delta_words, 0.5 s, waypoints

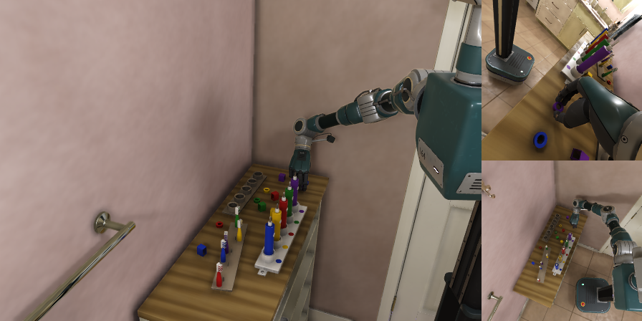R 245 814 1357, 1 100 1, -24 1 -97, 17, tips 15 31 124, 24 63 126, 7 63 125, -10 40 61, -21 39 55. Base. Camera 1703, 0 46 89, 100 -1 0

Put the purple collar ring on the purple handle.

R left 8 up 58 near 25 cw 14 close 15t502512497i499493498m500497499r500501497l500501497 B500500500
